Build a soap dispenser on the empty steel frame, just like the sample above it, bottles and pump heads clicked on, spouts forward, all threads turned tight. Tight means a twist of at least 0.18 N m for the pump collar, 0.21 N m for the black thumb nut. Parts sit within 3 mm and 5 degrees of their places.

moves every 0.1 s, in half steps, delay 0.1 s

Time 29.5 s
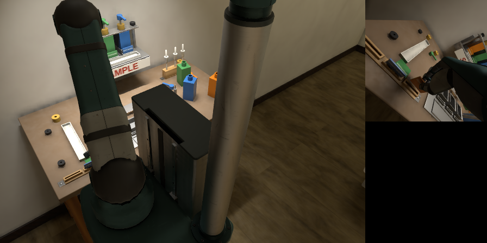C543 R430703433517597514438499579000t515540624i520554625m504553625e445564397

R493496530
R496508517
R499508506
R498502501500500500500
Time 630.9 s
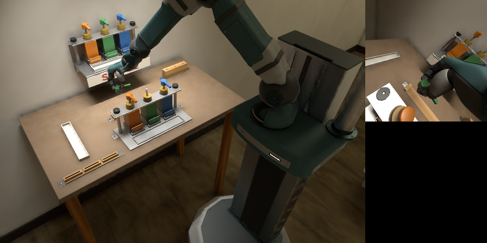C543 R438673488493599492421499561018t516529624i522562625m504563625e522560447

R602474504499510498500
R593478500499510498500
R571490500499508498500
R548504500
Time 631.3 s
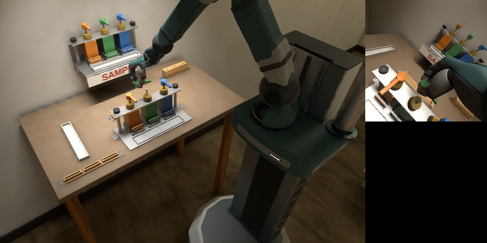C543 R459667489492599492426499567018t516529624i522562625m504563625e536550444

R523512502499502498500t501509498i499494499m501496499
R508514502t501508498i499495499
R502510503499500498500
R501504502
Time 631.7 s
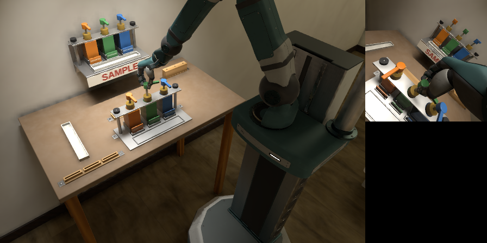C543 R466669488492599492427500569019t516529624i521563626m504563626e538549443

R500502500
hold
hold
hold
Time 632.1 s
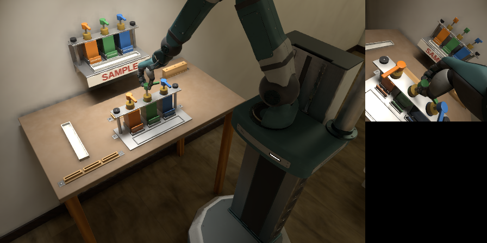C543 R466670489493599492427500569019t516529624i521563626m504563626e538549444

hold
R498506501t501509498
R498514501501498497500
R498514501
R500512500i500494498
Rt501510497
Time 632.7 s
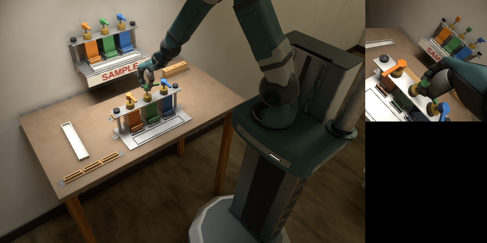C543 R465672489494600492427501568019t516529625i521563626m504563626e536550445

R500502500m500496498
Ri499494498
hold
Rt500507499i499495499m500497499
